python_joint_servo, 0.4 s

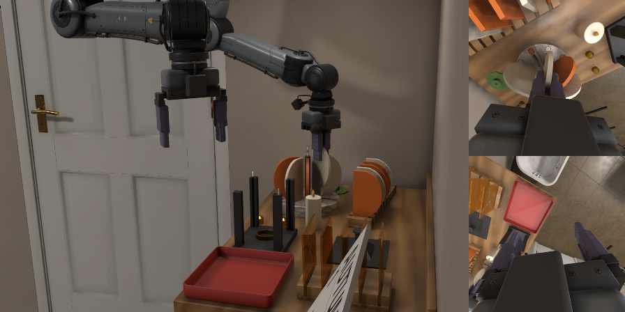R joints -39 -8 13 131 50 -92 -13, 160 -350 1120, 0 0 -100, -78 -62 0, 94. L joints -17 6 -12 93 -10 -76 -20, 302 188 967, 0 0 -100, -69 -73 0, 12. Torso joints 786. Base. Camera 542 -1247 1310, -31 92 -23, 95 31 -3
right.servo_j([-0.683, -0.136, 0.219, 2.293, 0.865, -1.612, -0.219])
right.gripper.move(0.094)
left.servo_j([-0.288, 0.111, -0.218, 1.625, -0.175, -1.319, -0.347])
left.gripper.move(0.012)
torso.move(0.786)
base.move(0.000, 0.000, 0.000)

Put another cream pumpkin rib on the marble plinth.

left.servo_j([-0.274, 0.116, -0.229, 1.576, -0.167, -1.278, -0.344])
left.gripper.move(0.000)
